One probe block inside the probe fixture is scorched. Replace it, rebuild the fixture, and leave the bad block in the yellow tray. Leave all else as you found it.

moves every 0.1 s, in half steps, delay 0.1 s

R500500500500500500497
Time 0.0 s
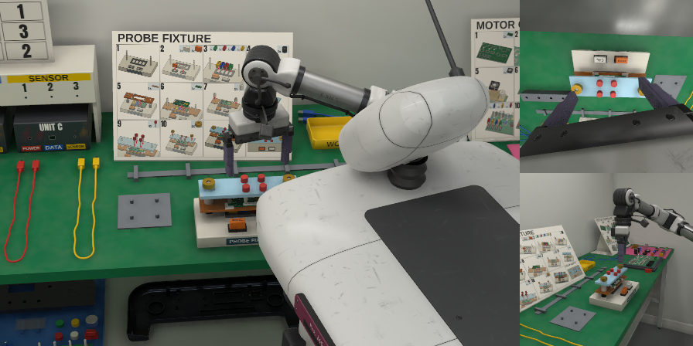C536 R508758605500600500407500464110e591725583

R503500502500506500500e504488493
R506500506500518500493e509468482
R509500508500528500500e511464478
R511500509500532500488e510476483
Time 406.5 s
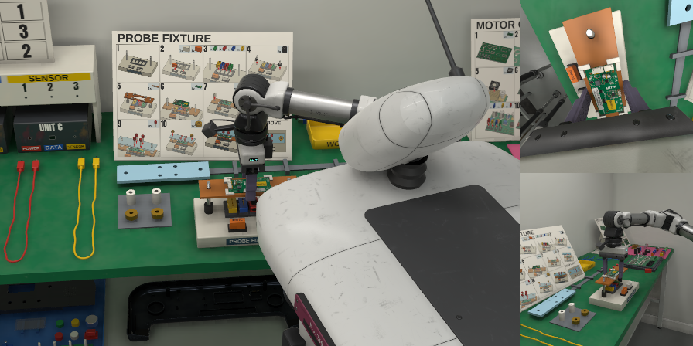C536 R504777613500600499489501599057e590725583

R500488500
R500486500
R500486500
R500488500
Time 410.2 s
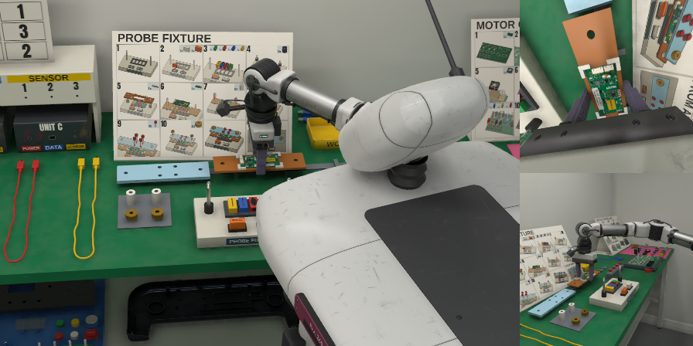C536 R510792654500600499489501599057e576737592

R500510500
R500506500
hold
hold
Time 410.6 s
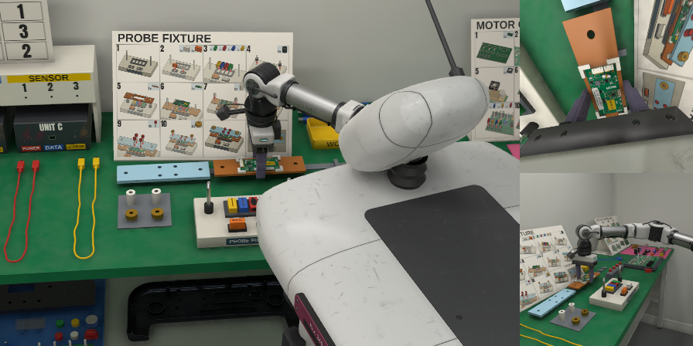C536 R510794654500600499489501599057e576738592

hold
R500502500
R501504503
R501504503
R499504502
R500504500
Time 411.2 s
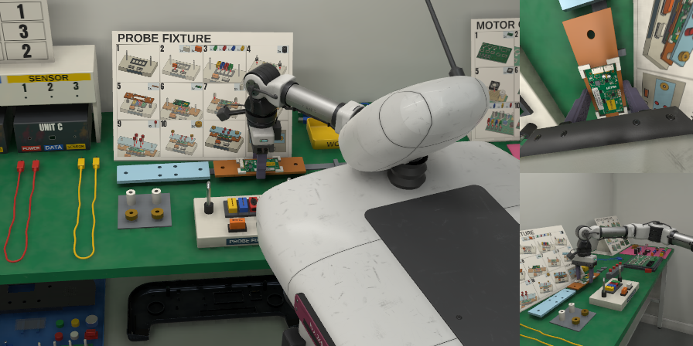C536 R510795655500600499489501599057e576739592

R500504500
R502504501
R503506499
R501506498
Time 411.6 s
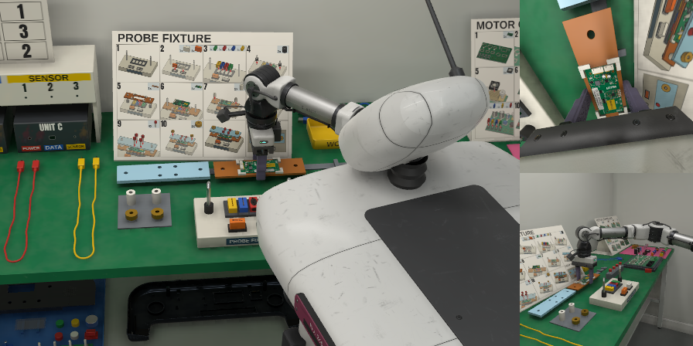C536 R511796655500600499489501599057e576739593

R500504500
R500502500
hold
R500500500
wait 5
R500500500500500500515
R500500500500500500508
hold
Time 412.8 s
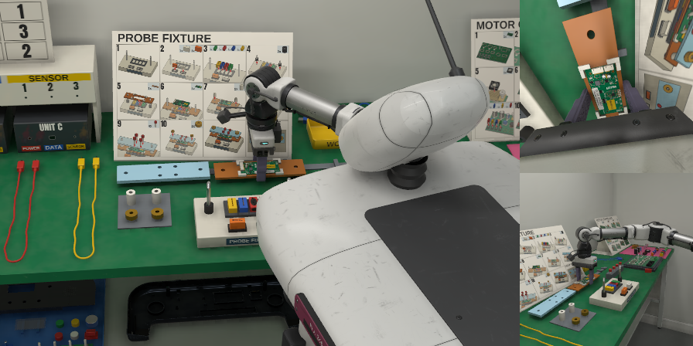C536 R511797655500600499489501599057e576739592

hold
hold
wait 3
R500494500
R498488499
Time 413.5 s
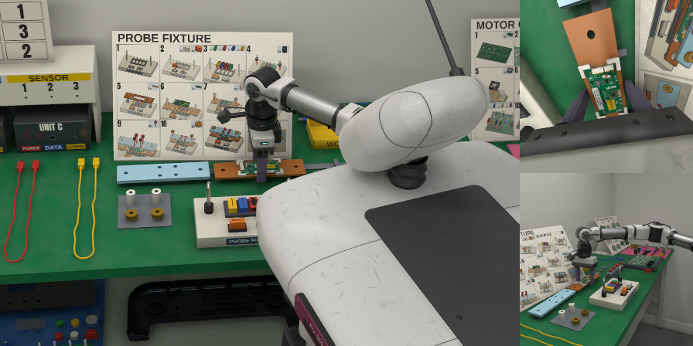C536 R511797655500600499489501599065e576739592

R498484499
R500480500
R502472501
R501462498
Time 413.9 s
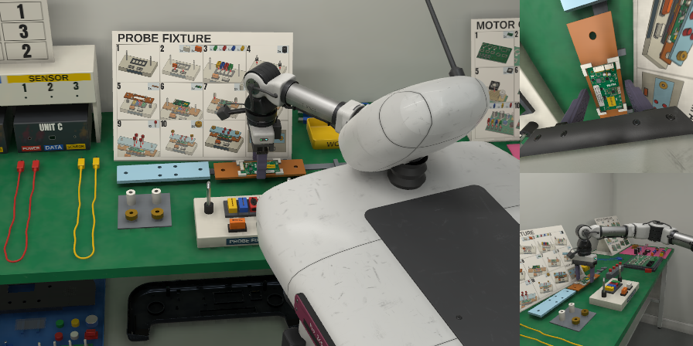C536 R511793655500600499489501599065e576738592

R500450493
R498444485500500500492
R496448460
R494458438
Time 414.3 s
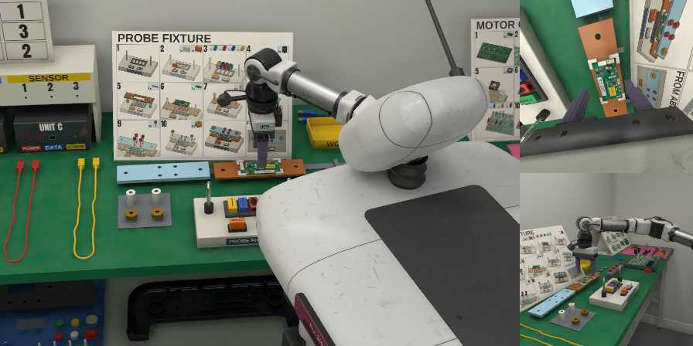C536 R510784653500600499489500599065e576733591

R495474424500500500492
R493490419498500499491
R493500416
R493500416
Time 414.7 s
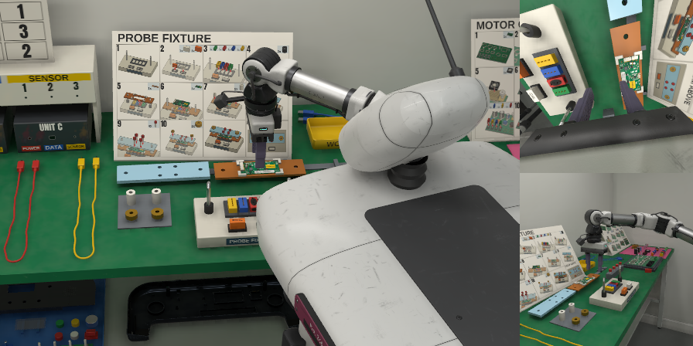C536 R509777638500600500489500599048e583728587

R493498419
R493500423
R494508438
R495516450
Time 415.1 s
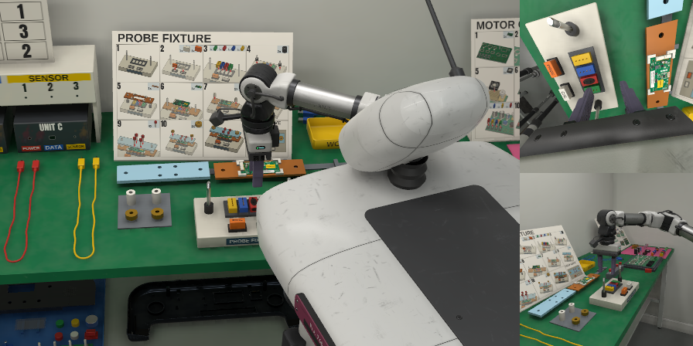C536 R508777621500600500489500599048e590726584

R495520469
R498520485
R499520495
R501516498
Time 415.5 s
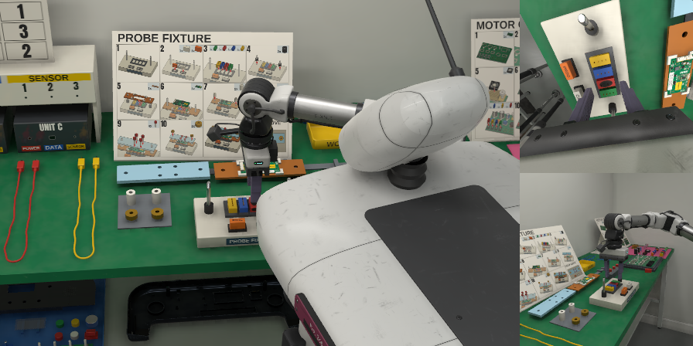C536 R507781613500600499489501599048e592727583

R500508500
hold
hold
R500504500
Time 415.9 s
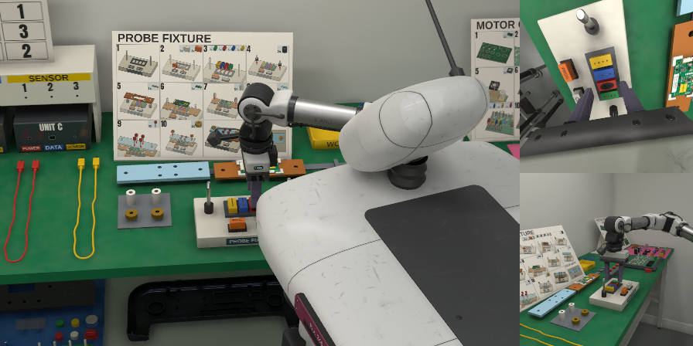C536 R507783613500600499489501599048e592728583

R499510502
R499514502
R500516500
R501516498
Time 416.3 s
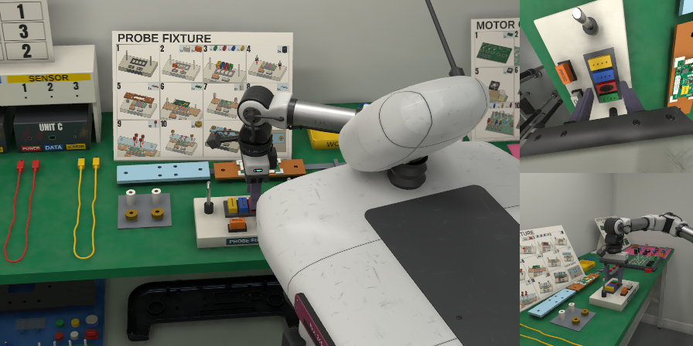C536 R507785613500600499489501599048e592728583

R501516498
R500514500
R500512500
hold
